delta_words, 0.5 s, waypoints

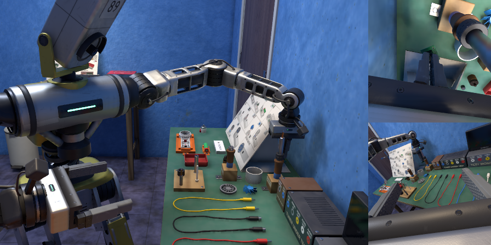R -128 310 512, 82 7 57, 55 19 -82, 110. L 358 464 998, 0 99 10, -100 1 -1, 4. Base. Camera 570, 1 33 94, 100 -2 0

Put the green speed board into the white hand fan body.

R away 1 tipaway 0 L left 54 up 70 away 4 tipaway 0 close 4 B500500500
